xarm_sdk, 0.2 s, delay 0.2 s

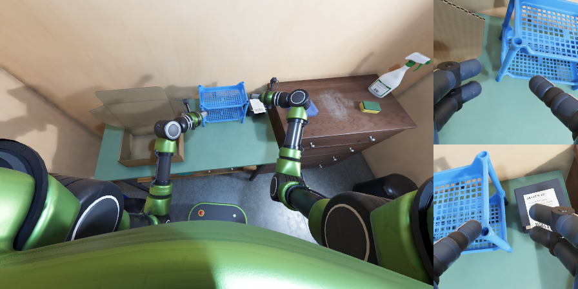R 693 -171 1032, 72 22 -66, 17 -98 -14, 44, tips 0 -31 146, 12 30 146, -12 30 146. L 559 140 1031, 75 4 -66, 17 -98 14, 44, tips 0 31 145, 12 -30 147, -12 -30 147. Base. Camera 95 4 1661, 44 3 -90, 7 -100 0
right.set_servo_cartesian([693.4, -170.7, 1031.7, -168.1, -47.4, 1.2])
right.set_gripper_position(294)
right.move_thumb(0.0, -31.2, 145.6)
right.move_index(11.5, 29.6, 146.2)
right.move_middle(-11.5, 29.6, 146.2)
left.set_servo_cartesian([559.0, 140.3, 1031.0, 168.2, -47.5, 18.9])
left.set_gripper_position(294)
left.move_thumb(0.0, 30.6, 145.3)
left.move_index(11.5, -30.1, 147.0)
left.move_middle(-11.5, -30.1, 147.0)
base.move(0.0, 0.0, 0.0)

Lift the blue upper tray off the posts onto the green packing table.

right.set_servo_cartesian([745.5, -116.8, 1004.8, -168.1, -47.4, 1.7])
right.set_gripper_position(296)
right.move_thumb(0.0, -30.7, 146.2)
right.move_index(11.5, 29.9, 146.3)
right.move_middle(-11.5, 29.9, 146.3)
left.set_servo_cartesian([627.7, 102.5, 1021.0, 181.0, -47.9, 9.8])
left.set_gripper_position(297)
left.move_thumb(0.0, 30.9, 145.4)
left.move_index(11.5, -30.0, 147.0)
left.move_middle(-11.5, -30.0, 147.0)
base.move(-0.1, -0.1, 0.0)
